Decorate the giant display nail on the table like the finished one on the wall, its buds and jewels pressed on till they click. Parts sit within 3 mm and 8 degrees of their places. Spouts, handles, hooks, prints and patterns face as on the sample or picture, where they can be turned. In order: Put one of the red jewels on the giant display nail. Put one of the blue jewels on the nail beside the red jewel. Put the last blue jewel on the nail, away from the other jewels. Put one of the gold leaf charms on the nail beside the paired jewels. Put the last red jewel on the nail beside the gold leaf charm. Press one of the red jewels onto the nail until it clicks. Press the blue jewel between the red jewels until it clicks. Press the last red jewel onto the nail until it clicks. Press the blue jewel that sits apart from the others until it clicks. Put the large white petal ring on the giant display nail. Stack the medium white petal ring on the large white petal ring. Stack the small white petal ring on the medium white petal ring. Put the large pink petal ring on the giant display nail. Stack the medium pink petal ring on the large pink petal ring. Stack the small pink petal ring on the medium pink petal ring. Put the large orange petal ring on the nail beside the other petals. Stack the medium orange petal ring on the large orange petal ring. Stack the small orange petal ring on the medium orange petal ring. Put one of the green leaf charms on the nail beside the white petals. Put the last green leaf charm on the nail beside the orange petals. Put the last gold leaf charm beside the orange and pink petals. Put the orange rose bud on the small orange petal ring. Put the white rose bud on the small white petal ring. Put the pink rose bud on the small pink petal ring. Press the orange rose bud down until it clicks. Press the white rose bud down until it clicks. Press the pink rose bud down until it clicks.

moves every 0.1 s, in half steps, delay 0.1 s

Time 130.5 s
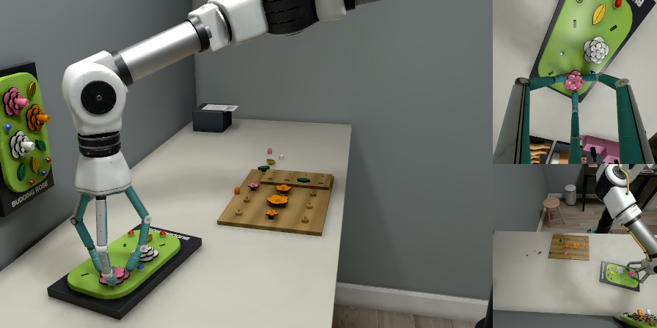C520 R446606418500600500591500458040t500473699i523513700m478513699e519503462

Rt500499500m498500500
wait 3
R502478498
R505458503
R517436526
R535432557500498498500t500502500i497498500m502499500
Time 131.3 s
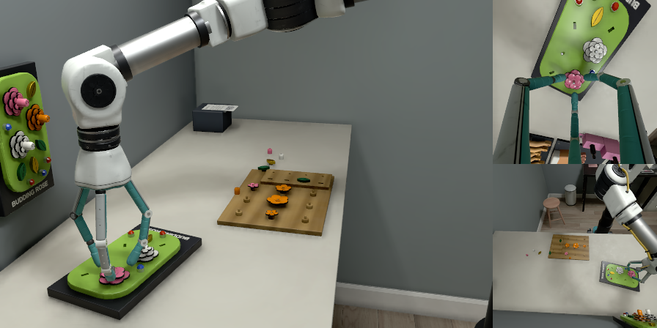C520 R447601419500600500591500458042t500472699i524514700m476513699e519500465

R552444591500496498500t500504500i496497500m504498500
R566462612500494498500t500504500
R574482624500492500500i496498499m503498500e557468627
R575492627500492500500t500504499i494497498m505497499
R577500627500492498500t500501500i498499500m501500500
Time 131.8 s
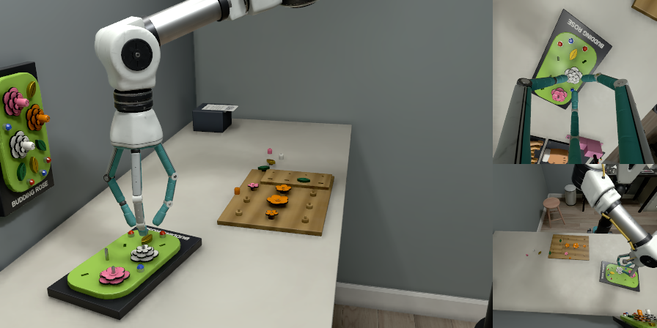C520 R459594441499600500592501461030t500477699i517510699m481511699e529491490

R575502627500492498500i502501501
R575502627500492498500
R575502629500492498500
R575502627500494498500
R575502629500494500500
